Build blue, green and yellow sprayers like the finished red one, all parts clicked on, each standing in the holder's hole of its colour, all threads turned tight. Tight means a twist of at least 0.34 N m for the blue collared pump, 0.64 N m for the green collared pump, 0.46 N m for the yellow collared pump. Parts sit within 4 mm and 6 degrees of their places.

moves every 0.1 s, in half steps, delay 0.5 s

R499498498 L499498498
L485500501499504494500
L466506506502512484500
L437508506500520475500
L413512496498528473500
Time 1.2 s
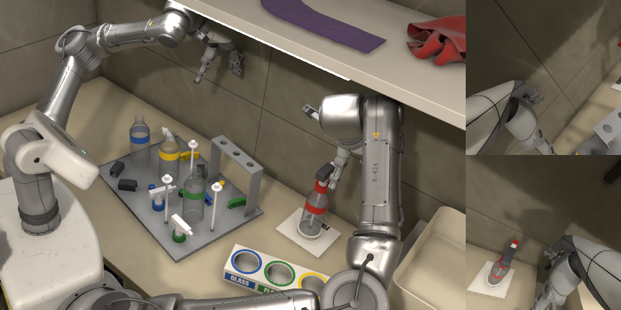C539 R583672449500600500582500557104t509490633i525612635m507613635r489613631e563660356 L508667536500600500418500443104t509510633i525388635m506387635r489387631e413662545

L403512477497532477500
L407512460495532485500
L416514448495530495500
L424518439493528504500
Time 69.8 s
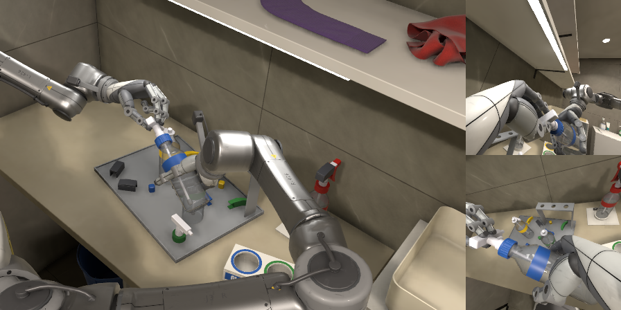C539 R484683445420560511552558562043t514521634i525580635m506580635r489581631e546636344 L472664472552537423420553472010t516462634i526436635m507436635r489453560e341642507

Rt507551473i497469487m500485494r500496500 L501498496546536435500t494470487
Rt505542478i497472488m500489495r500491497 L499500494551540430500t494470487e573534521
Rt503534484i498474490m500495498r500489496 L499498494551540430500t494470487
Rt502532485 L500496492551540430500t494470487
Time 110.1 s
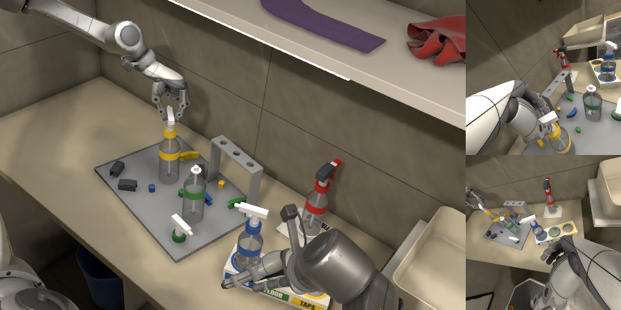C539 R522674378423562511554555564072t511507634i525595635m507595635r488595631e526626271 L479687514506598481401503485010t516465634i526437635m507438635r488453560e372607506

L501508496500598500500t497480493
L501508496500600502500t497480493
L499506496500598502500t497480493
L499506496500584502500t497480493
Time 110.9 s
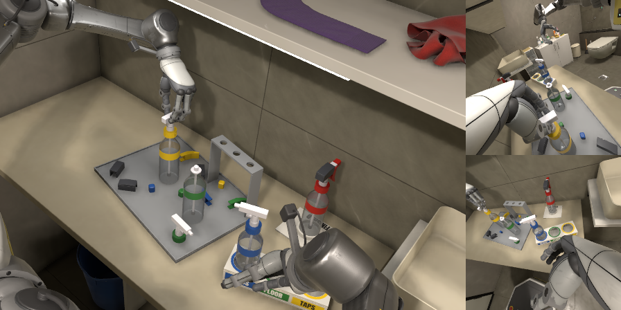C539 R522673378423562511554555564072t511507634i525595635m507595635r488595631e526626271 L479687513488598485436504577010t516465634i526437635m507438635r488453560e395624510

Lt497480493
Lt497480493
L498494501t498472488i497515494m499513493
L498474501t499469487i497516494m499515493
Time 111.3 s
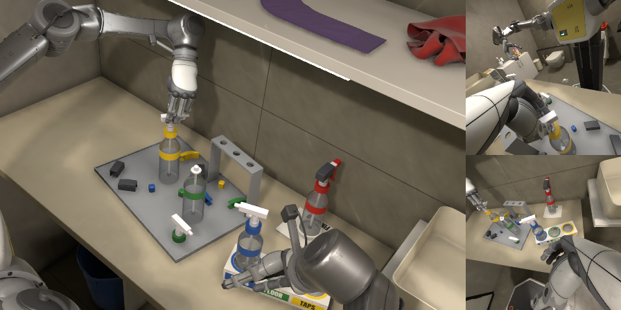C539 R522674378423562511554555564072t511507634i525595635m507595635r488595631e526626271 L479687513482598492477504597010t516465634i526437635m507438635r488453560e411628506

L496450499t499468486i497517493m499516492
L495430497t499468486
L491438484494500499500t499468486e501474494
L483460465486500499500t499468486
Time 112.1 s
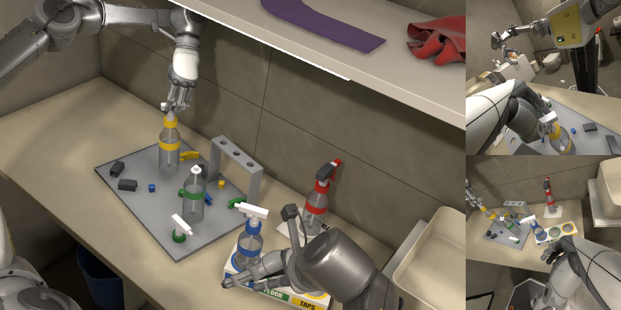C539 R522673378423562511554555564072t511507634i525595635m507595635r488595631e526626271 L479676513481598493479503598010t516464634i527438635m506438635r488453560e411624505

L469516403440494492500t498468486
L475516404436492491500t498468486e453568518
R499494512500500498500t500498500i500502500m500502500r500502500 L480516409432486490500t498468486e458574515
R501482533 L486514419430482492500t498468486e460576511
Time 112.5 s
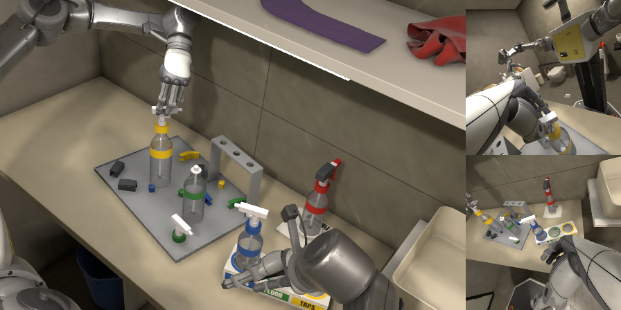C539 R522674378423562511554555564072t511507634i525595635m507595635r488595631e526626271 L474674499483595472480524595010t516464634i527438635m506438635r488453560e404623507

R500474562499500496500 L492510430432476492500t498468486
R502472591498500491500 L497506442433472495500t498468486
R497474608498502489500e560514604 L502498457434468499500t498468486
R490478613499502487500 L508490473436464504500t498468486
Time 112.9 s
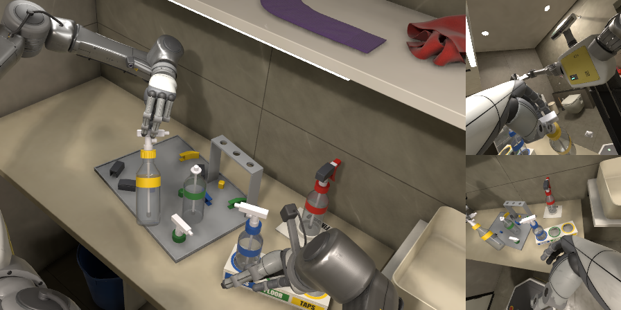C539 R522673378423562511554555564072t511507634i525595635m507595635r488595631e526626271 L468676477489575435478562575010t516464634i527438635m506438635r488453560e392633512

R481484610501502488500 L513486495442460509500t498468487
R470490610503502486500 L516484518451456515500t498469487
R461498606503504486500 L517490535471458518500t497469487
R452508602506504485500 L512506544498462518500t497468486e455482500
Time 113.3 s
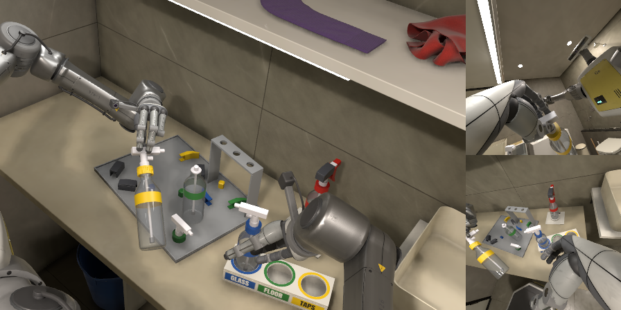C539 R523669393425565511556553563075t511505634i525597635m507597635r488597631e534629282 L468676462506537407472590534010t516464634i527438635m506438635r488453560e383648513

R443522594505502487500e511494601 L506518536517472514500t497468486
R438538580505502489500 L500522518525482506500t497468486
R445542559506502491500 L497516503522492501500t497468486
R459536536 L498508500512496501500t497468487
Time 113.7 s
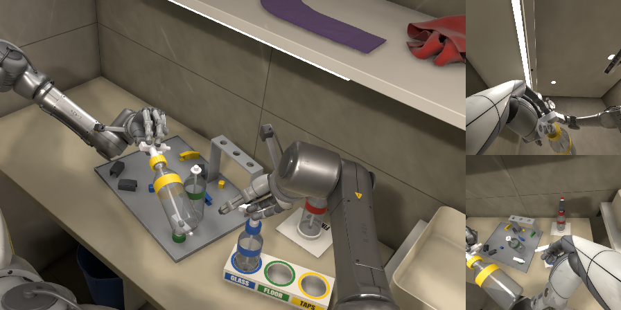C539 R519666417431572512561548563076t511505634i525597635m507597635r488597631e544630305 L473671463532503405461591489010t516464634i527438635m506438635r488453560e372660513

R476524515503500497500 Lt497469487i496517493
R489510502 Lt497469487
Lt497468487
R499500496 Lt497468487
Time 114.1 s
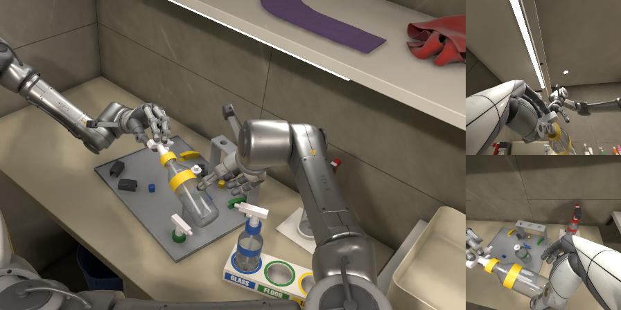C539 R508672436438577514566541563076t511505634i525597635m507597635r488597631e547629326 L475676469547516413456589493010t516464634i527438635m506438635r488453560e365655513

Lt497468487
Lt497468486
Lt497468486
Lt497468486
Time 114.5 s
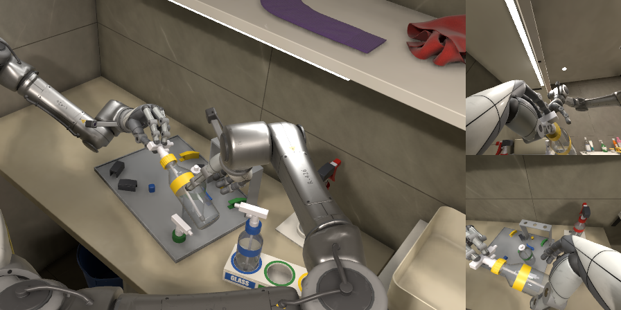C539 R504677440440578516567539564076t511505634i525597635m507597635r488597631e547630333 L475676470548519414455589495010t516464634i527438635m506438635r488453560e363654513

L499496496t497468486
R501498494 Lt497468486
L499498496t496468486
Lt496468486
Lt496468486i495518492
Lt496468486
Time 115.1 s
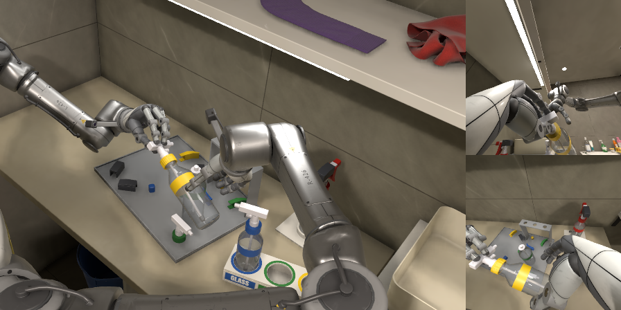C539 R504677440439578516567539564076t511505634i525597635m507597635r488597631e547631333 L475676470548519414455589495010t516464634i527438635m506438635r488453560e363655513

Lt496469486
Lt496469486
R494506499 Lt496469486
R484522500501502502500 Lt496469487
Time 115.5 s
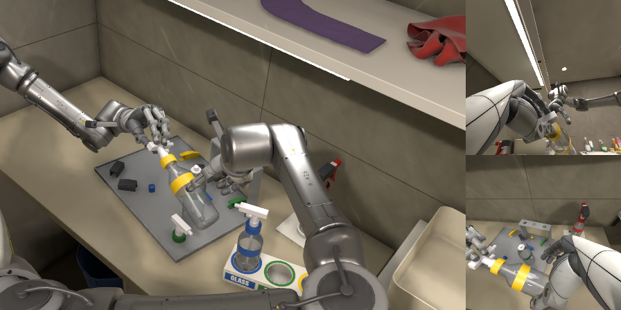C539 R504677440439578516567539564076t511505634i525597635m507597635r488597631e547631332 L475676469548519414455589495010t516464634i527438635m506438635r488453560e363655513

R472538504503502503500t501503500i500497500m500497500r500496500 Lt495469487
R465548508503500503500t501507500i500494500m500494500r500493500 Lt495469487
R463550510503500503500t502510500i500491500m500491500r500490500 Lt495469487
R463546510t502511500i500490500m500489500r500489500 Lt495469487
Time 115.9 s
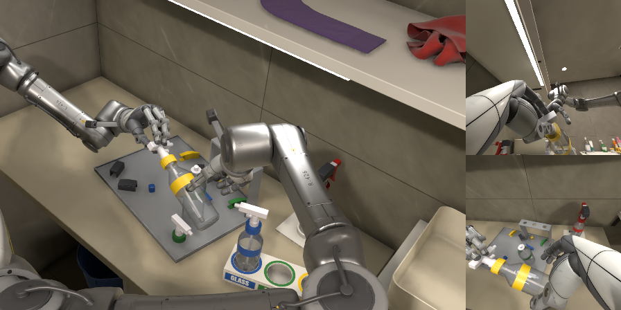C539 R504677440440578516567539564076t511505634i525597635m507597635r488597631e547631332 L475676469548519414455589495010t516464634i524438635m505439635r488453560e363655513

R466538506t502511500i500489500m500489500r500489500 Lt495469487
R470532503t500502500i500498500m500499500r500496500 Lt495469487
R479524503t501522496i499488498m500495499r500497500 Lt494469487
R490510500t505543485i498475494m500487497r500494499 Lt494469487
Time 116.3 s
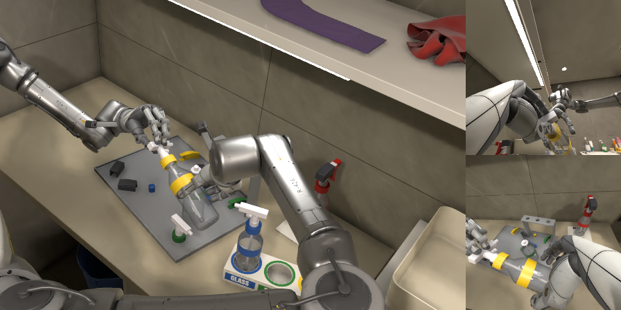C539 R498685441438576517566539564067t512509634i525593635m507593635r488592631e547634335 L475676469548519414455589495010t516464634i524438635m505439635r488453560e363655513

R497502497t499497500i500500501m500500501r501500500 Lt494469487
Rt497486503i501505501m500501501r500499500 Lt494469486
Rt499499502i500497500m500501501r500499501 Lt494469486
Rt502528492i499483496m500490498r500494500 Lt493469486
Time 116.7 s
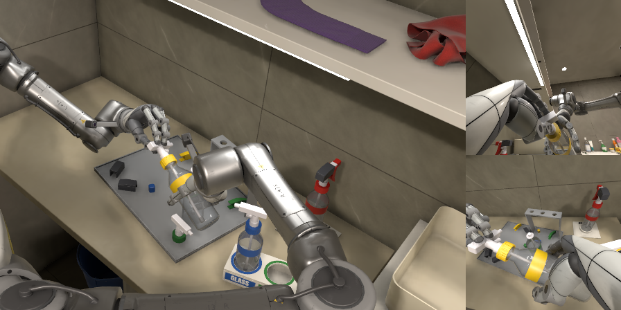C539 R492694443438576518566539564048t513519634i525583636m507584635r488582631e547639340 L475676469548519414455589495010t516464634i524437635m505439635r488453560e363655513

Rt506548478i497472491m499484495r500494500 Lt493469486
Rt507548473i497469488m499484494 Lt493469487
Rt506544475i497467487m499489496r500491498 Lt493469487
Rt505541477m500494498r500491497 L499496496506504493500t493469486
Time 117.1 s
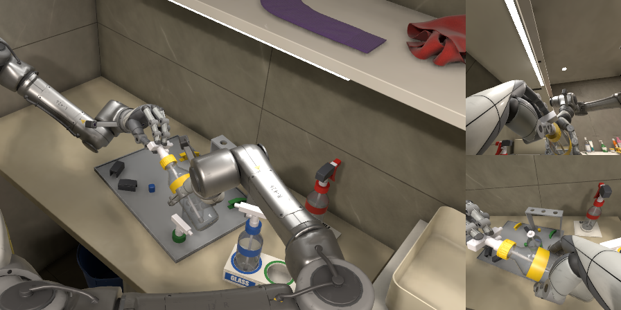C539 R491695443438576518566539564039t514524633i525579635m507580635r489580631e547640341 L475676469548519414455589495010t516464634i524438635m505439635r488453560e363655513

Rt504541477i498470489m500496499r500491498 L499496496517510479500t493469486
Rt504541477r500495499 L499496496531518462500t492469486
Rt504542477r500497500 L499494496546526443500t492469487
Rt504541478m501498500 L499492494555532433500t492468487e578504502
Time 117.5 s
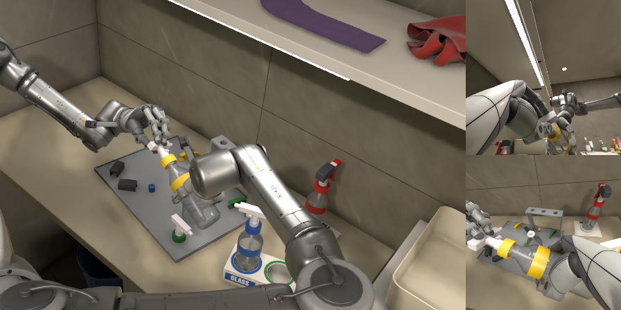C539 R491695443438576518566539564014t517538630i525573633m506565631r489574631e547640341 L475676469548519414455589495010t516465633i524438635m505439635r488453560e363655513

Rt503540479i503472491m501499500 L499494494559534430500t492468487m501514493e580494500
Rt502538481i504475493 L497494493560534428500t492468487
Rt501536482i503477493r500497500 L496494493560534428500t492468486m500513493
Rt500534484r500497500 L496494493559534430500t492468486i498517493m498511495e552468498
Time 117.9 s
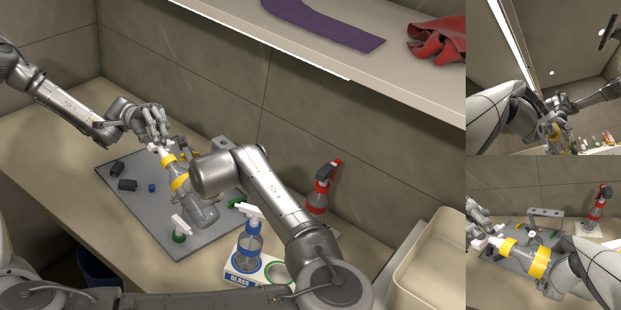C539 R491694443438576518565538565014t517538630i518572632m505563631r488568629e547640341 L475676469545524414474596513010t516465633i524438635m505440635r488453560e368656513

Rt499531486i499479494m500499500 L497496493559534432500t492468486
Rt499529488i499480495m499500500 L497496493559534430500t491468486
Rt498528488i499481495 L496498493561534430500t491468487m497512494
Rt498527489i499481495 L495498495561532430500t491469487i497516493e498450500
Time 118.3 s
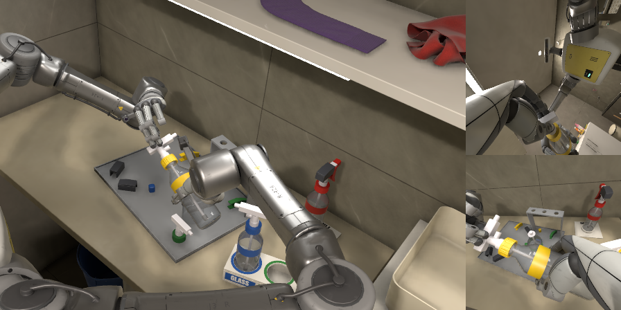C539 R491695443438576518566538565015t517537631i523572633m506564631r489570630e547640341 L474676469541538417531580552010t516465634i524438635m509440635r488453560e382655513

Rt498527489r499497499 L495498495559532430500t491469487m498513493
Rt498527489m501500500 L495500495559534430500t491468487m499514493
Rt498528489 L495502497561534430500t491468486m499514492
Rt498528489 L495502497561532430500t491468487m499513493e451464499
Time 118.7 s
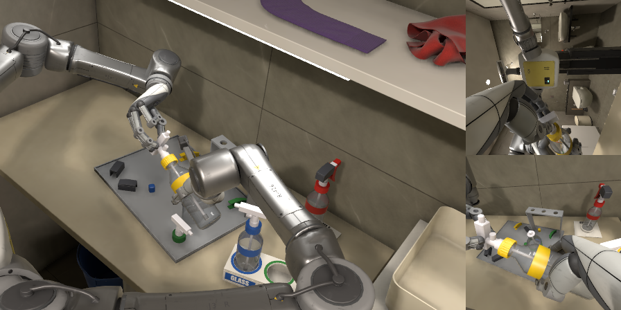C539 R491695443438577518566538564016t517537631i524572633m506564631r489571630e547640341 L474676469546549426574525563010t516465633i526438635m509439636r488453560e388648513

Rt498528488m500499499 L495502497559532430500t491468486m499514492
Rt497528489 L495500497559532430500t491468486m499513493
Rt497528489 L497502497559532430500t491468486
Rt497530488i499480495m500499500r500497500 L499504498559532430500t492468486
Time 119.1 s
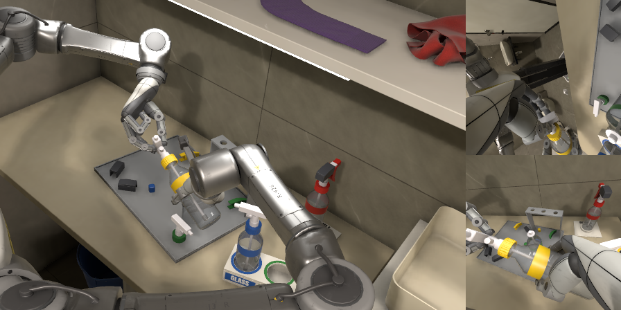C539 R491695443438576518566539564015t517537631i524572633m506564631r489570630e547640341 L474676468557552437582459540010t516465633i527439635m507439636r488453560e384638513

Rt497530488 L498504500559532430500t492468486e435496489
Rt497529488 L498502500559532430500t492468486
Rt496528489 L498502500559530430500t492468486
Rt496526490i499482495 L498504500557530429500t492468486
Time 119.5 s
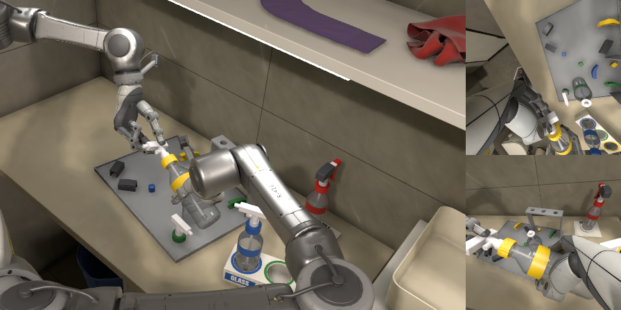C539 R491695443438576518566539564015t517537631i524572633m506564631r488570630e547640341 L474677469569545443551414495010t516465633i527439635m507439635r488453560e371632513

Rt496525490m500501500 L500504500558532427500t492468486
Rt495525491 L500504500558532427500t492468486
Rt495524491i499483496 L500502500556530429500t492468487
Rt496515495i499490498r500498500 L500502498549528438500t492468487
